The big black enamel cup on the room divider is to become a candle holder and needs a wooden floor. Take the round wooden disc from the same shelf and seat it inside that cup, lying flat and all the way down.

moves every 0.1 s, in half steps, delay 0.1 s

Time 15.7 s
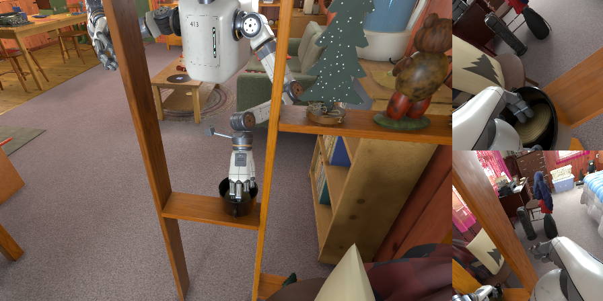C535 R432542437577558473466502406096t515488623i521606624m504606625r487607622l472604602e375551525 L511639395508599506511493599043t515482624i523424625m506425625r490460566l479461560e558588465

L503444504484500506500
L504432511476502509500
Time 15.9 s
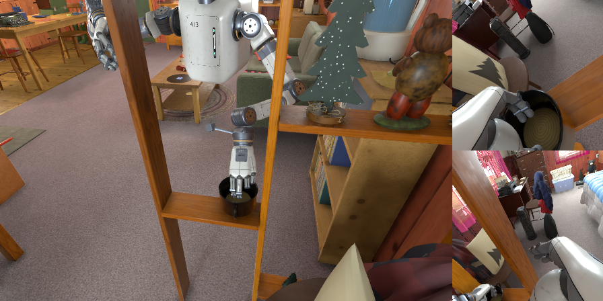C535 R432543437577558473466502406096t515488623i521606624m504606625r487607622l472604602e375551525 L511632395505600498511501599043t515482624i523424625m506425625r490460566l479461560e561586466

L505432522472502509500
L508438548469500510500
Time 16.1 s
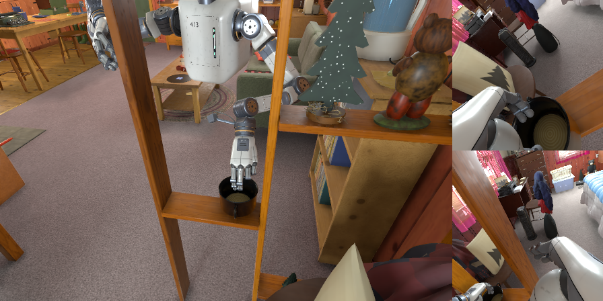C535 R432542437577558473466502406096t515488623i521606624m504606625r487607622l472604602e375551525 L511626397503599489512510599043t515482624i523424625m506425625r490460566l479461560e566585469

L511452570472500509500
L511468574473500510500
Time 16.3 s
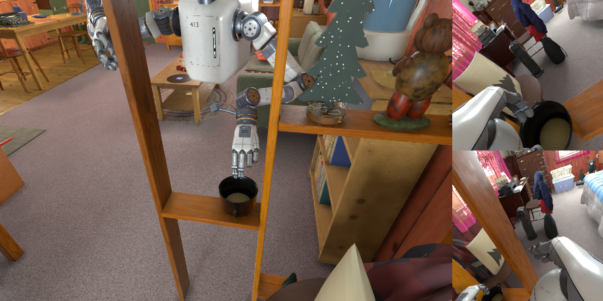C535 R432542437577558473466502406096t515488623i521606624m504606625r487607622l472604602e375551525 L512619406499597476512524596043t515482624i523424625m506425625r490460566l479461560e572583477

L509482564477498507500
L506492538487498505500
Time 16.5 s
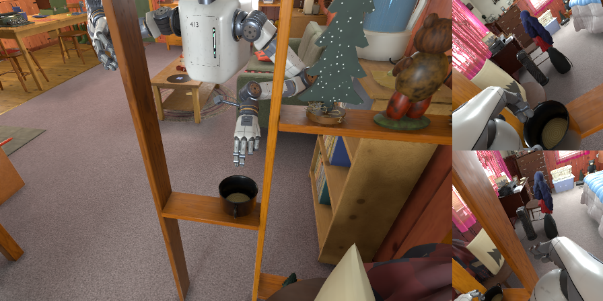C535 R432542437577558473466502406096t515488623i521606624m504606625r487607622l472604602e375551525 L513618411497595469511531594043t515482624i523424625m506425625r490460566l479461560e575582485

L503498512
hold
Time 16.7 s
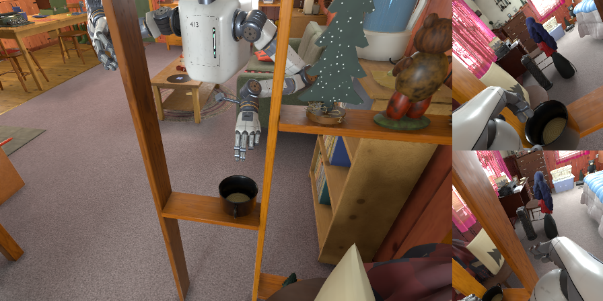C535 R432542437577558473466502406096t515488623i521606624m504606625r487607622l472604602e375551525 L513618412496594467511533594043t515482624i523424625m506425625r490460566l479461560e576582488

hold
hold
